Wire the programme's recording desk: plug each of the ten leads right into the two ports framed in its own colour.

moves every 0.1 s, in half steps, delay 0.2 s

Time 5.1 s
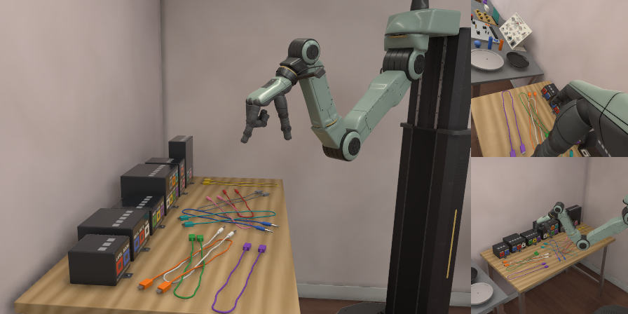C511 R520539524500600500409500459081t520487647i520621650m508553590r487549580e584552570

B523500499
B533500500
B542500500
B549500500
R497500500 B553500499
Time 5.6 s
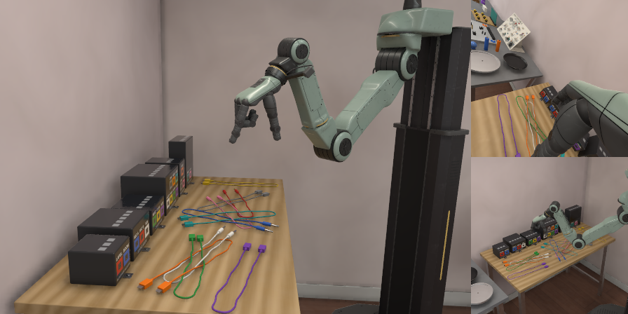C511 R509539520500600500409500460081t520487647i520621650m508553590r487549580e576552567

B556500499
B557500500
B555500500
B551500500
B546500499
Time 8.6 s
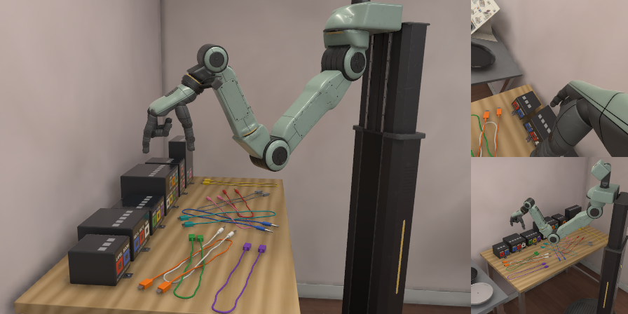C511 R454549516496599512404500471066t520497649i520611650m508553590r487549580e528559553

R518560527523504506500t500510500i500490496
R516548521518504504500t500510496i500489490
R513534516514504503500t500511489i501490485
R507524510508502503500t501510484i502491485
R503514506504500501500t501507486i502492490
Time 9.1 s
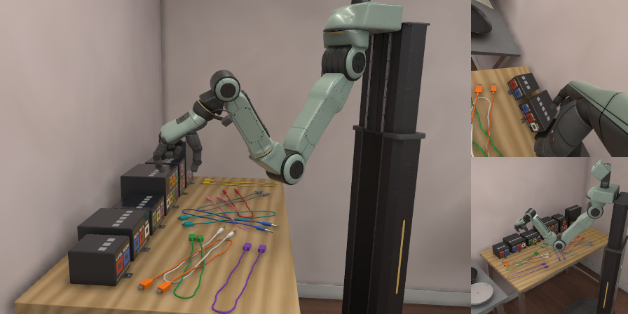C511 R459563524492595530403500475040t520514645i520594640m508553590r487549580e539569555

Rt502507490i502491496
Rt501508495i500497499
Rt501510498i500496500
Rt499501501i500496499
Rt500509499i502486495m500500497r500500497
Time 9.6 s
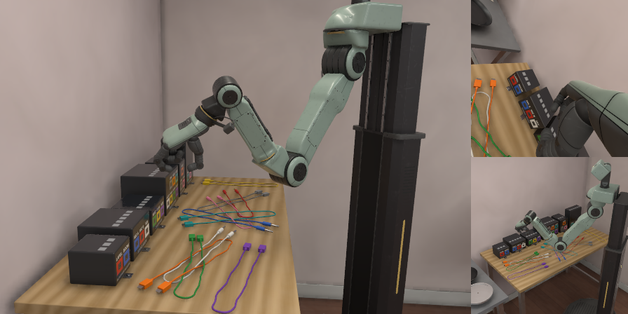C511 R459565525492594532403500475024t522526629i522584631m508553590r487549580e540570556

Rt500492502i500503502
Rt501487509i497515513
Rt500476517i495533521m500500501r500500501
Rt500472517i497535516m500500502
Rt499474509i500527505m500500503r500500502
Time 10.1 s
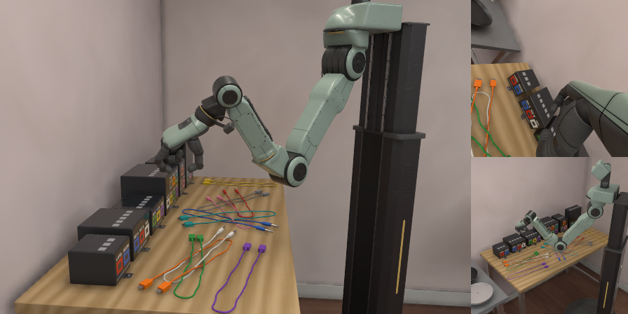C511 R459565525492594532403500475032t522521636i521589639m508553587r487549577e540570556

Rt499482501r500500502
Rt498491499i501506499
hold
Rt499497499i500505498
hold
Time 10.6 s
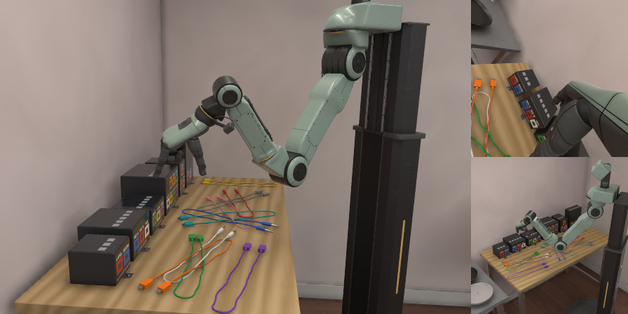C511 R459565525492594532403500475080t520489648i520622649m508553590r487548580e540570556

hold
hold
hold
R503506503503502500500t500508502i500491502
R504514507507502501500t500512502i500487502
R507522510508502503500t500514501i500486501
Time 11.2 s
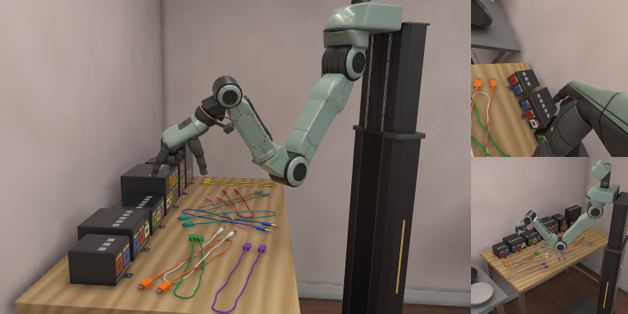C511 R459565525492594532403500475083t520487647i520624648m508553590r487549580e540570556

R510530513510502501500t499512500i499488500
R511534517511504503500t499509500i499490500
R511538517516504504500t500509500i500490500
R511540517516504504500t500510500i500489500
R513542518514504503500t500510500i500489500
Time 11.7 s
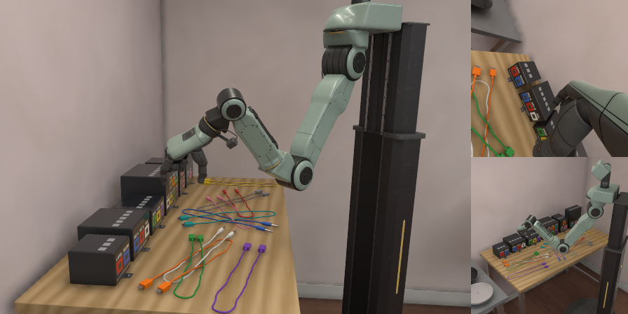C511 R462573529491590542402500478054t519506649i519604650m508553590r487549580e545573558

R513540518514502503500t500510500i500489500
R513540518516502501500t500510500i500489500
R513540518517504503500t500509500i500489500
R513540518516504504500t500510500i500495500
R511542517514504503500t500501500
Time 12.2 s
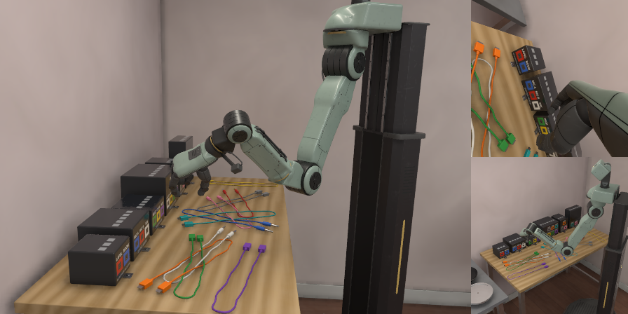C511 R465585535490582556402500482028t519522649i520585650m508553590r487549580e554579562

R511542517514504503500t501512498i502485497m500500498r500500498
R513540518514504503500t500501500i500498500m500499500r500500499
R511540520516502501500t500504500r499500500
R510542518516502501500i499506501m500500501r500500501
R511542517514504503500
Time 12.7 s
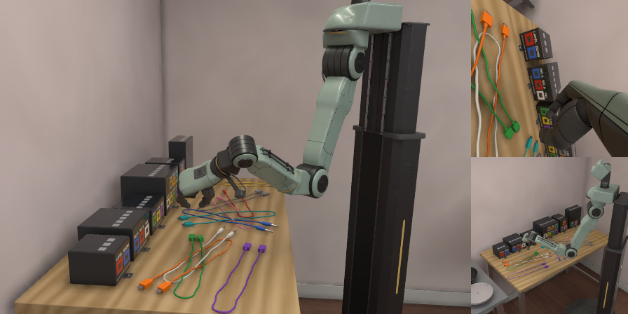C511 R468595540490574566401500485015t520531648i521577649m508552589r487549579e559582566

R511542517513504501500
R510542516513504501500
R509540514510502501500
R509538511508502500500
R504532507506502500500
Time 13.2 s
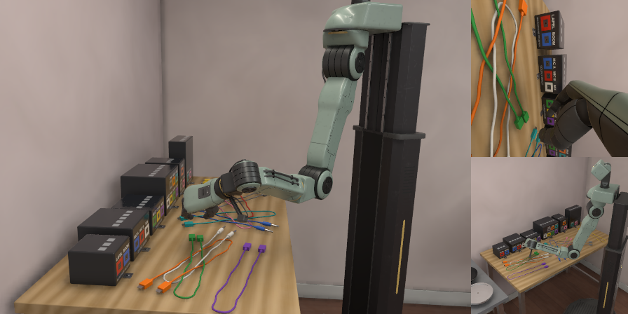C511 R471606545491564576401500488016t519531649i520580650m508552590r487549580e564584569

R501526504
R501518501
R500512500
R500506500
hold
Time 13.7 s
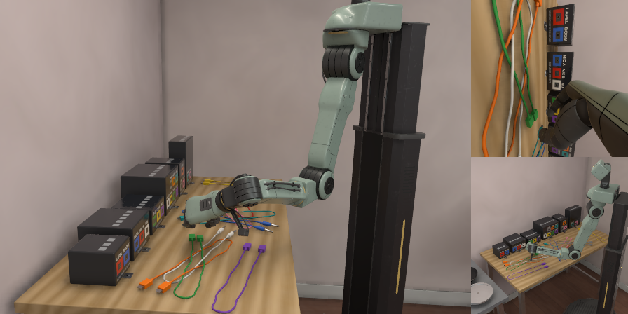C511 R472613547492562578401500489016t519531649i520580650m508552590r487549580e565584570

hold
hold
R504506496501498501500
R508514494
R513520490500496500500
R514524489
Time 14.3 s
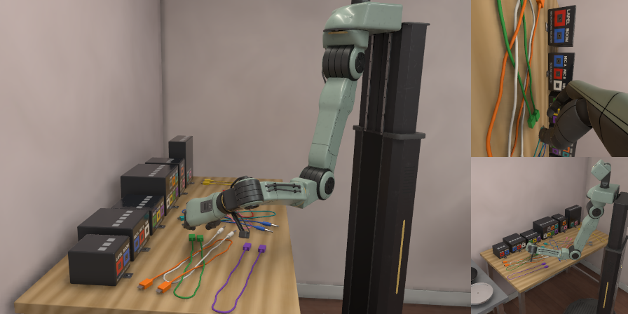C511 R473615546491561578401500489016t519531649i520580650m508552590r487549580e566585570

R514524491500496500500
R510524493
R507524496500498500500
R503520497
R501514499
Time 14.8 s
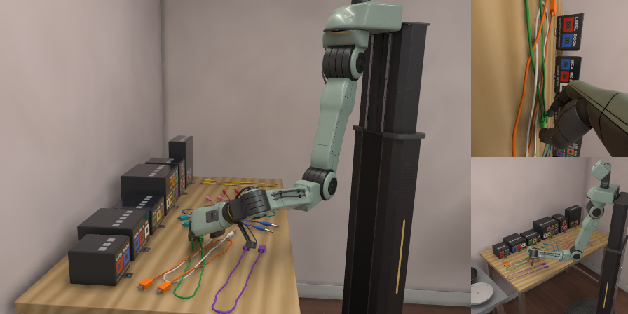C511 R476621544488561578401500486016t519531649i520580650m508552590r487549580e568585571

R500510500
hold
hold
R492502500
R484502499
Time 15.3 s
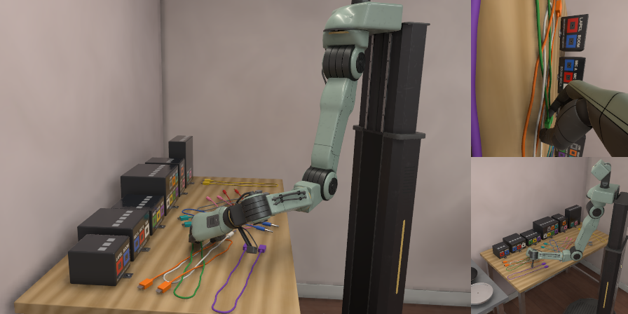C511 R476624544488561578401500485016t519531649i520580650m508552590r487549580e568585571

R482502499t502501500
R482502499t502502500
R483500500
R484500501t502502500
R493500504
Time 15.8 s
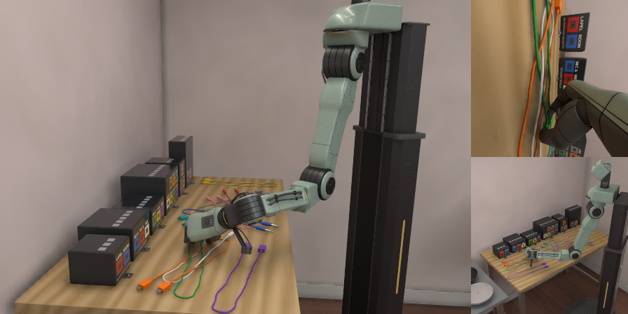C511 R472625543488561578401500485017t519531649i520580650m508552590r487549580e566584569

R501500507
R506500511
R509500514
R507502516t501500500
R503502517t501499500
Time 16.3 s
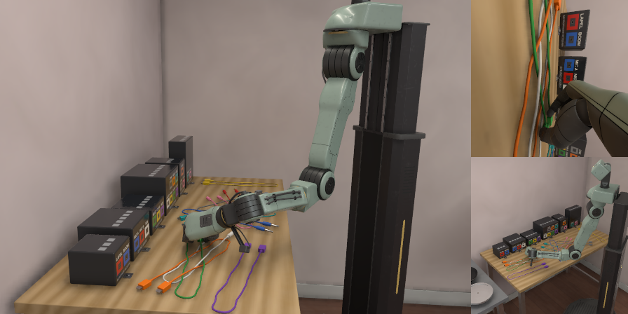C511 R471624545488561578401500485015t520533649i520580650m508552590r487549580e566585570

R500502517
R499502516t501498500
R499502510t501498500
R500502506t501498500
Rt501497500
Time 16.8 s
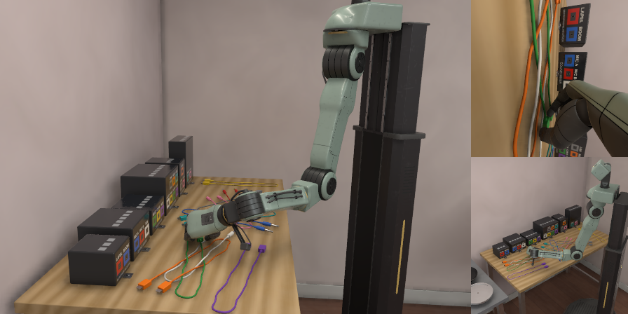C511 R472625549488561578401500485014t520533648i520580650m508552590r487549580e568586573

hold
Rt500499501i500499500
Rt500502501i501496500
Rt500503501
R500500500t500504500i500496500
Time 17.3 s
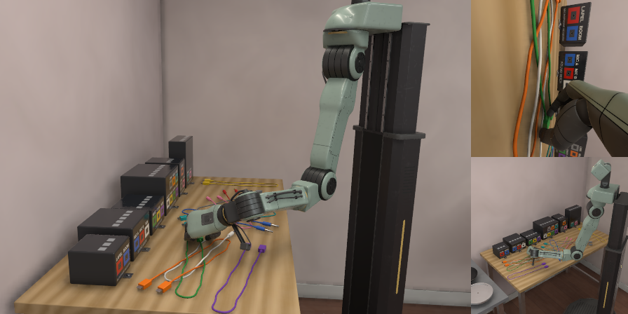C511 R472625549488561578401500485015t519532648i520579650m508552590r487549580e568586573

Rt500505500i500495500
Rt500505500i500495500
Rt500505500i500499500
Rt500506500
Rt500506500
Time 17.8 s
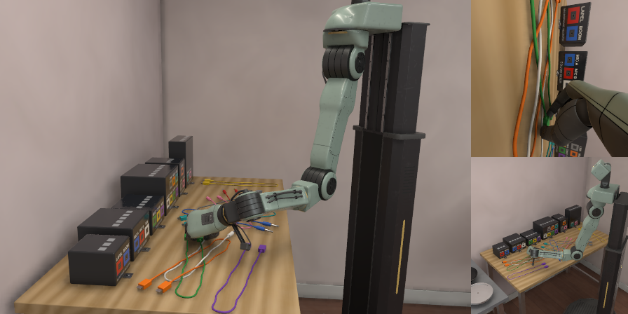C511 R472625549488561578401500485008t519537649i521576651m508552590r487549580e568586573

Rt500506500
Rt501505499i501494499
Rt502510496i502488497m500500497r500500497
Rt502515494i503483495m500499496r500500496
Rt502516495i503483495
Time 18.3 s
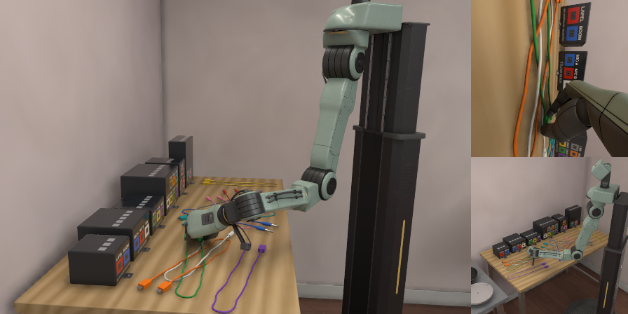C511 R472625549488561578401500485005t519541650i521577651m508553590r487549580e568586573

Rm500500496r500500497
R500500500m500500496r500500497
R500498500m500500496r500500497
R500494500t502513496i502485496m500500496r500500497
R500488500t501509498i501490498m500500496r500501497
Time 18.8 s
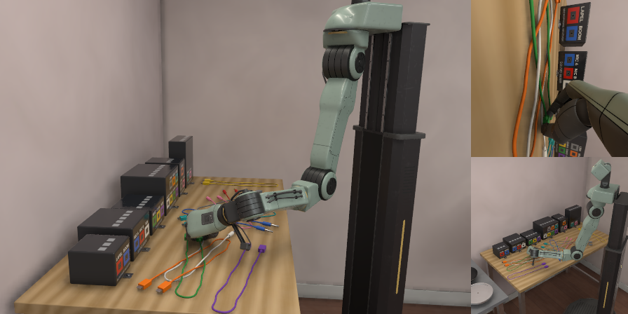C511 R472624549488561578401500485003t519542649i521575650m508552583r487549574e568586573

R500482500t501507498i501491498m500500496r500501497
R500478500m500501497
R500476500r500501498
R500474500
R500476500
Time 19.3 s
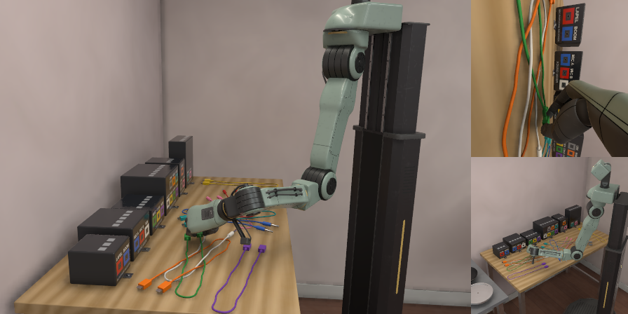C511 R472620549488561578401500485004t519541649i521575651m508553578r487550570e568586573

R500478500
R500484500
R500490500
hold
hold
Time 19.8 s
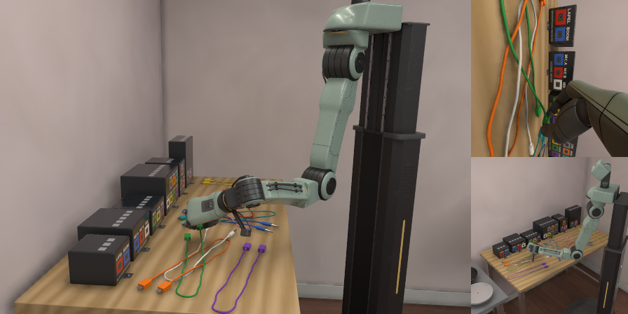C511 R472614549488561578401500485005t519541649i521575651m508553577r487550569e568586573

hold
R499484501500496500500t501512497i501488497
R499470504500492500500t502513496i502487496r500501500
R496476510500482500500m500501499r500501499
R490486516500470500500i502487496
R487494518500460503500t502514496i502486496
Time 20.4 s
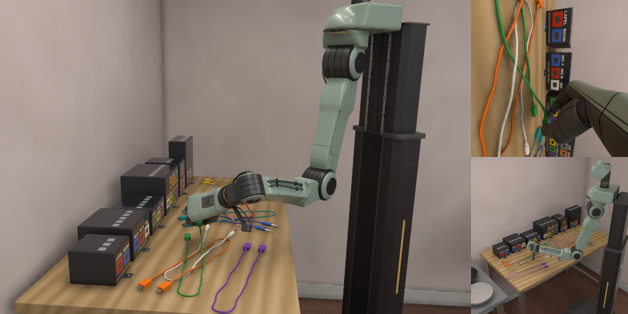C511 R471610550484561577402500480004t519541649i521575651m508553577r487551568e570587576

R486498520500454503500t502516495i502483495m500500499
R484500521500454503500t502519494i503481494
R483502523497454503500t502521493i503479493
R486504523497454503500t503523492i504477492
R486504523499454501500t503525491i504474490
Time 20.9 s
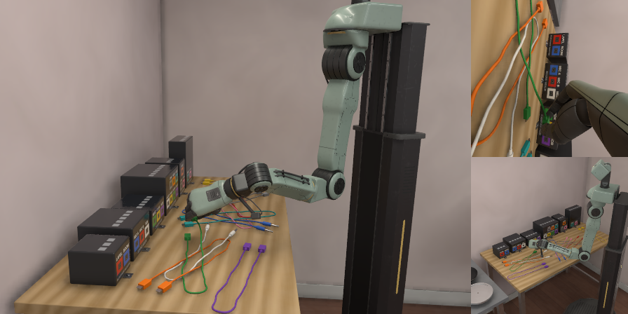C511 R466609554455561565417498444004t519541649i521574651m508554576r487551568e583590590

R486504520499458501500
R484502518497464503500
R486502517497468503500
R487504516499470501500
R487504516499472501500
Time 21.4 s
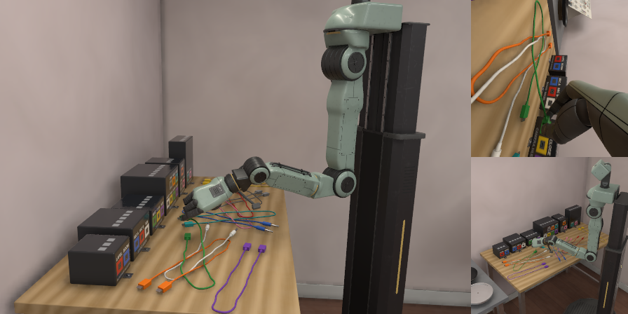C511 R462610558434561544442496418004t518542649i521574651m508554576r487551568e591590595

R486504517499472501500
R483504517500472500500
R479504516500470500500
R476508516497468500500
R469510517497470500500
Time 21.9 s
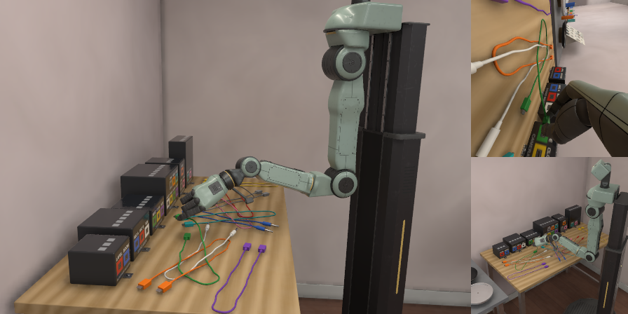C511 R457611562424561524467495406004t518542649i521574651m508554576r487551568e591590594

R460512514499478501500t504523492i504477492
R455514511500486500500t503520493i503481493
R462514507500492500500t502514496i502486496r499501499
R472510503t502512496i502488496
R486506500
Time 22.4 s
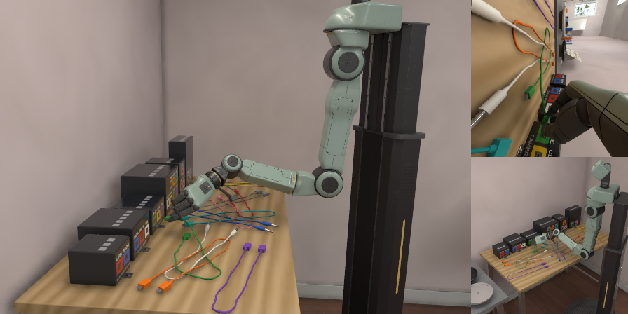C511 R447614565420560504490493401004t518542649i521574651m508554576r487551568e578589594

R497502500i502487496
hold
hold
R497502503499502499500
R494504503497502500500
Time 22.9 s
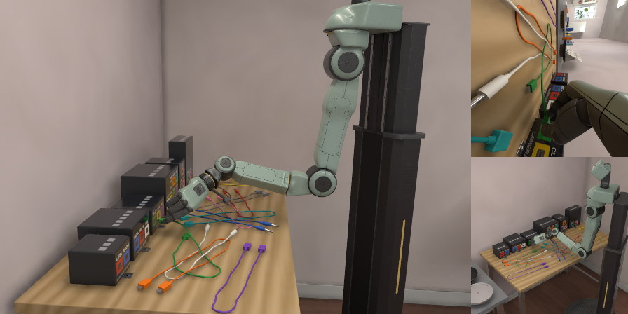C511 R444615566420560503491493401004t519541648i521575650m508554576r486552567e574589594

R492504503496500501500
R490502501
R492500500
R492498500
R492500500
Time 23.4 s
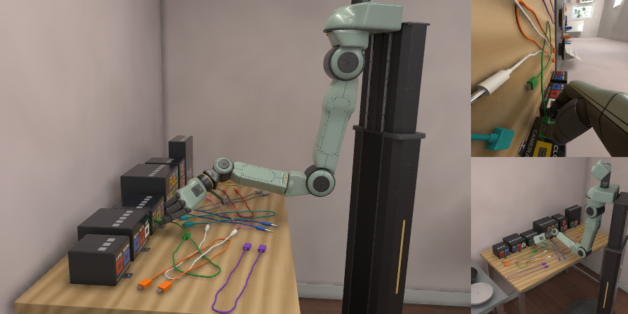C511 R442616566420560502491491401004t519541648i521575650m508554576r486552567e573589594

R492500500
R493502501t501515496i502485496r500499501
Rt502517495i503482495
R496500501t502519494i504480493
Rt502521493i504477492
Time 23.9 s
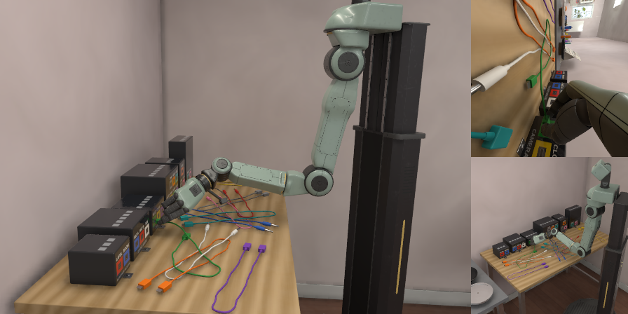C511 R440616566420560502491491401004t519542649i521575651m508554576r486552567e571589594

Rt502524492i504475491
Rt502525491i503475490
R496500501501498499500t503534486i505466485
R494498503503490494500t504539482i506461481
R490498504504488493500i508461481
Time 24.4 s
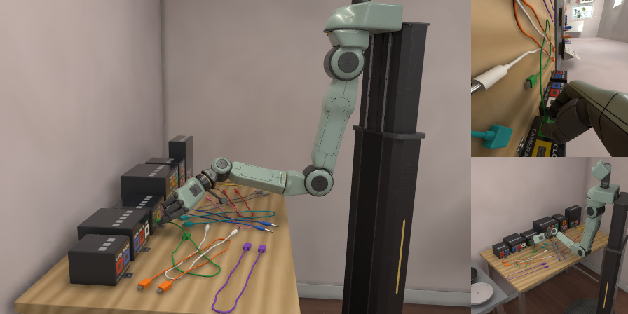C511 R440616566420560502491491401003t519542649i521574650m508554576r486551568e571589594

R489500503503492497500
R487502501503496500500
R484502501504496501500
R483502503506496503500
R480502503506498503500
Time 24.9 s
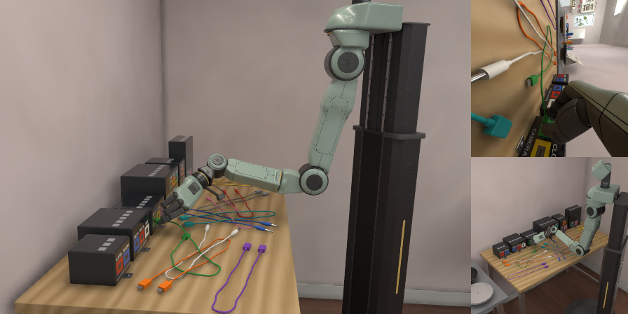C511 R440616567422563498498494400003t519542649i521574650m508554576r486551568e567588595

R480502500504498501500
R483500500t505539482
R482502499
R480502497
hold
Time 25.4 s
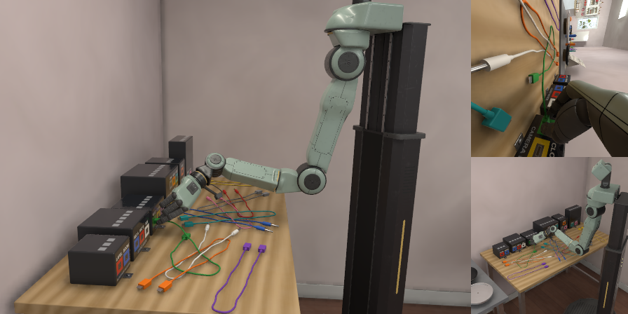C511 R439616567422562498500498400003t521542649i521574650m508554576r486551568e565587595

R480504500
R479504501
R479504504
R479504504500500503500
R479504501
R483502500499502501500
R489502500493506501500
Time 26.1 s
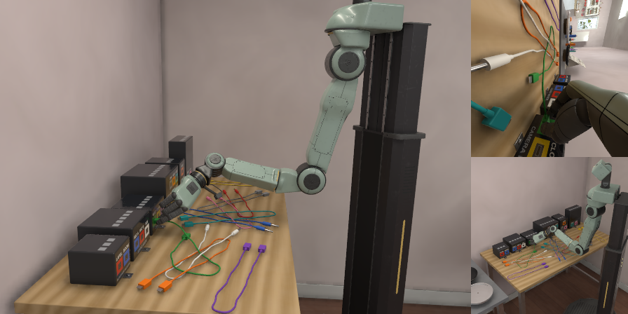C511 R439616567422562498501498400003t521542648i521574650m508554576r486551568e565587595

R493502499490508501500
R497502500492506500500
R499500499494504500500
hold
R497500500499502501500
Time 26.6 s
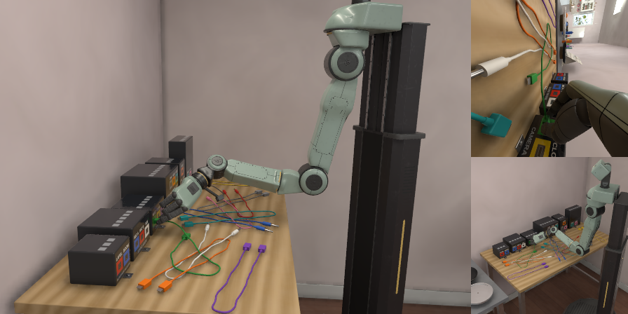C511 R439616567421562498496492400003t519542649i521574650m508554576r486551568e567588595

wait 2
Rt503523492i504477492
Rt500502500i500498500
Rt500499500i500501500
hold
Rt500500499i500500499
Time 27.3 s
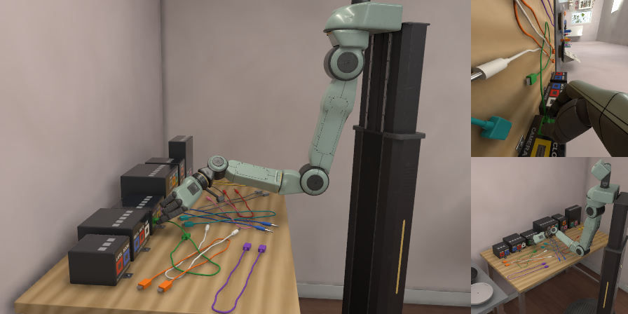C511 R439616567421562499495491401004t519541649i521575651m508554576r486551568e568588595

Ri500501500
Rt500496500i499504500
Rt501490500i499508500m500499506r500498505
Ri499506499m500499505r501497508
Rt501495500i500502500m500499509r501497508
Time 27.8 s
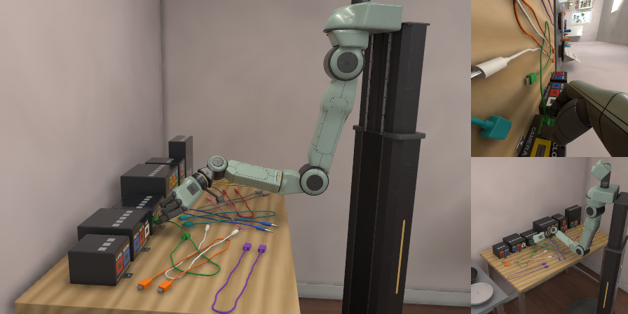C511 R439616567421561499495491401008t519539649i521578651m508554576r486551568e568588595

Ri500498500m500500505r501499506
Rt499501500m500501505r500500504
R507494499t500501500m500500503
R521478499m500500503r500500502
R533468501500508494500
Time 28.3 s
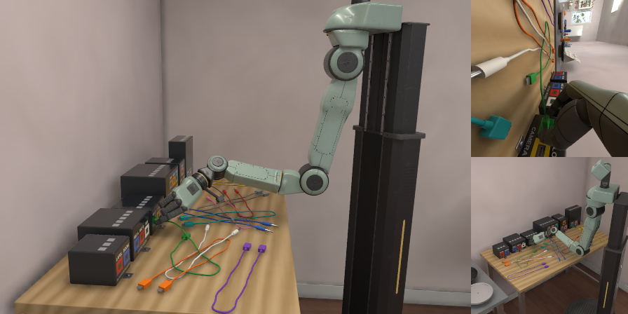C511 R439616567421561499495491401018t520531649i520582650m508553585r487548578e568588595

R533468507500524483500m500500502
R525472511497536477500
R520482514494540475500
R513488516493542473500
R509490517490546473500
